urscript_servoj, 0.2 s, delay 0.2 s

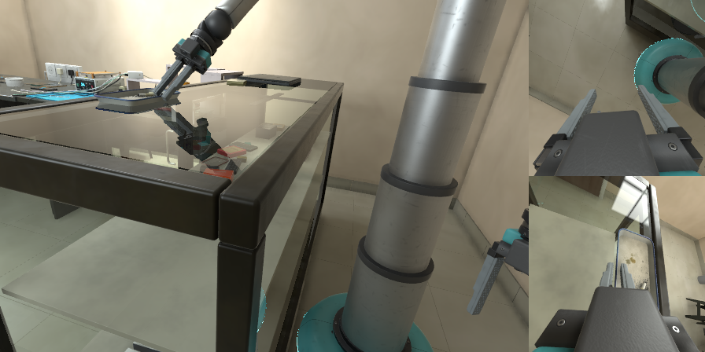R joints 18 54 -59 51 -11 22 37, 416 -391 950, 67 28 -69, 65 -66 37, 13. L joints -15 8 -11 37 0 -12 1, 79 236 716, 16 5 -99, -20 -98 -8, 78. Torso joints 546. Camera 546 327 1048, -46 -80 -38, -88 47 8
servoj([0.3111, 0.9362, -1.0264, 0.8960, -0.1997, 0.3922, 0.6434]) # right
rq_move(214) # right
servoj([-0.2616, 0.1447, -0.1903, 0.6384, 0.0011, -0.2043, 0.0201]) # left
rq_move(6) # left
set_torso([0.546])

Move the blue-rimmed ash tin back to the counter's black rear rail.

servoj([0.2963, 0.9433, -1.0098, 0.9237, -0.1989, 0.3628, 0.6231]) # right
rq_move(255) # right
servoj([-0.2620, 0.1443, -0.1894, 0.6395, -0.0001, -0.2053, 0.0203]) # left
